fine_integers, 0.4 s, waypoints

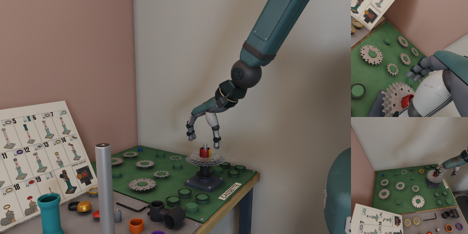R 508 -71 167, 7 -5 -100, 99 -13 8, 76, tips 15 -2 124, 21 89 126, 4 91 125. Base. Camera 91 632 405, 58 -79 -20, -81 -59 -1
50784,-7131,16651,22999,20076,288,7626,1494,-167,12429,2095,8860,12552,406,9058,12527,0,0,0

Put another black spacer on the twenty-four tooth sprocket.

47401,-1448,12566,22397,21378,258,4873,1491,1390,12439,2093,7754,12549,406,7910,12528,13,0,-2
